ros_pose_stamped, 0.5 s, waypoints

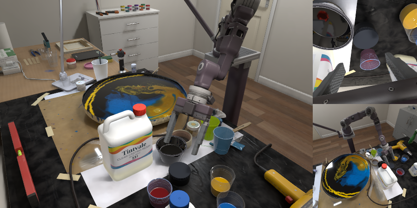R 636 320 127, 54 23 -81, -38 92 0, 89. Camera 1011 755 621, -47 -72 -51, -84 54 0
pose: {position: {x: 0.6363, y: 0.3200, z: 0.1272}, orientation: {x: -0.184, y: 0.933, z: 0.062, w: 0.302}}
gripper: {position: 0.0890}

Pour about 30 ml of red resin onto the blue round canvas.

pose: {position: {x: 0.6827, y: 0.3456, z: 0.0823}, orientation: {x: -0.153, y: 0.890, z: 0.075, w: 0.424}}
